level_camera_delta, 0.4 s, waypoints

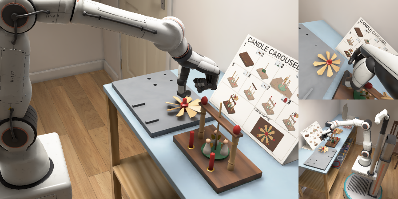R 158 652 1078, 0 100 -1, 85 0 53, 15, tips 24 41 155, 25 93 157, 9 62 105, -14 57 94, -30 55 85. Base. Camera 1609, 0 53 85, 100 0 0

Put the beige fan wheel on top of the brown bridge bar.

R481556578500513500499t500500500i500500500m500500499r500500500l500500500 B500500500
